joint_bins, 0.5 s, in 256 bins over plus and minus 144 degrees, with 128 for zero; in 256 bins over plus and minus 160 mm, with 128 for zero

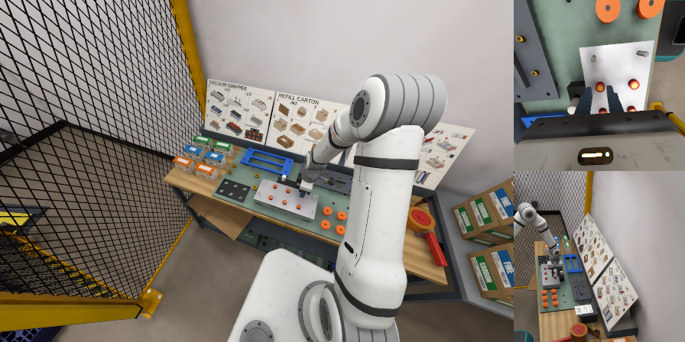R joints -24 36 121 0 23 -71, 467 183 874, 0 0 -100, -100 -10 0, 27. Torso joints 549. Base. Camera -9 184 1573, 55 28 -79, 46 -89 0

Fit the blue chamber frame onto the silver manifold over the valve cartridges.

123 130 116 128 138 133 62 128 128 128 128
